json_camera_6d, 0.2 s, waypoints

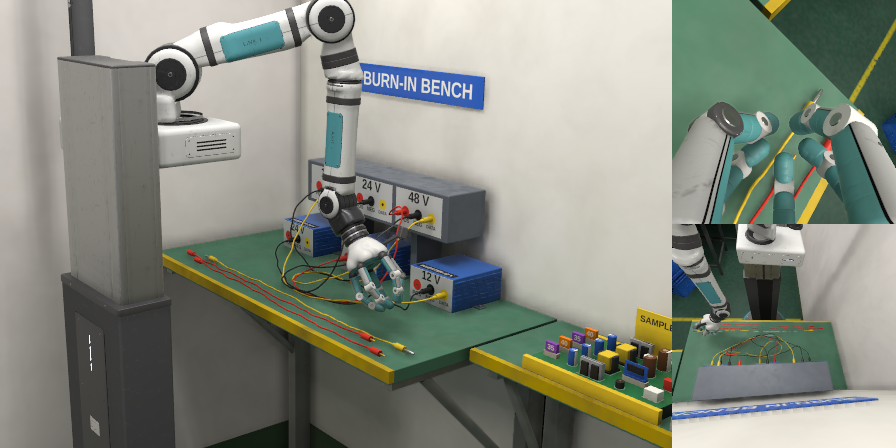R 117 168 1994, 45 86 -24, -84 32 -44, 26, tips 0 -21 146, 20 -6 146, 12 17 146, -13 17 146, -20 -7 146. Base. Camera 752, 1 -97 -25
{"arm": {"position": [0.117, 0.168, 1.994], "rotation": [0.306, -0.400, -0.864, -0.838, 0.316, -0.444], "gripper": 0.026, "thumb": [0.000, -0.021, 0.146], "index": [0.020, -0.006, 0.146], "middle": [0.012, 0.017, 0.146], "ring": [-0.013, 0.017, 0.146], "little": [-0.020, -0.007, 0.146]}, "base": [0.000, 0.000, 0.000]}

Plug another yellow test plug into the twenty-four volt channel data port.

{"arm": {"position": [0.108, 0.176, 1.985], "rotation": [0.215, -0.392, -0.894, -0.897, 0.283, -0.340], "gripper": 0.026, "thumb": [0.000, -0.020, 0.146], "index": [0.020, -0.006, 0.146], "middle": [0.012, 0.016, 0.146], "ring": [-0.013, 0.018, 0.146], "little": [-0.021, -0.006, 0.147]}, "base": [0.000, 0.000, 0.000]}
